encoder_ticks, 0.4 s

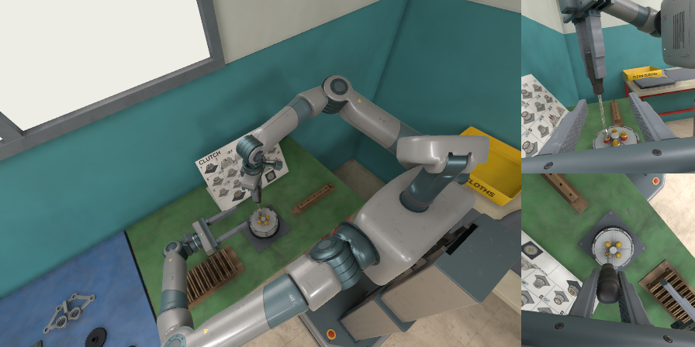R joints 114 -15 -96 83 114 -81 58, 448 246 271, 1 1 -100, -60 80 0, 29. L joints 41 84 -63 101 -6 76 -110, 430 348 231, -5 -100 -3, -100 5 0, 70. Torso joints 712. Base. Camera -1 473 1065, 53 -30 -80, -57 -82 -8
3343,1875,958,2990,3345,1125,2712,29,2515,3007,1337,3193,1983,2913,791,70,712,0,0,2048

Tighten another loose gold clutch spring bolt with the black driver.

3421,1856,870,2979,3449,1205,3390,0,2516,3008,1337,3194,1984,2913,792,70,711,0,0,2048
